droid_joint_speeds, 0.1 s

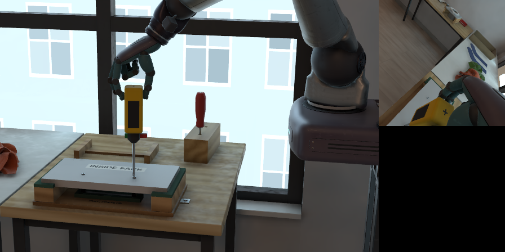R joints -64 48 -87 117 -90 -54 106, 515 42 271, -1 0 -100, 98 20 -1, 36, tips 14 19 124, 23 69 125, 6 70 125, -10 43 56, -22 42 51. Torso joints 748. Base. Camera 156 1413 596, 16 -95 -27, -99 -17 2

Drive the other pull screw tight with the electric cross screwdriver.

[0.00, 0.00, 0.02, 0.04, 0.09, 0.04, -0.09, 0.79, 0.000, 0.000, 0.000, 0.000, 0.000, 0.000, 0.000, 0.000, 0.000, 0.000, 0.000, 0.000, 0.000, 0.000, 0.000, 0.000, 0.000, 0.000, 0.00]
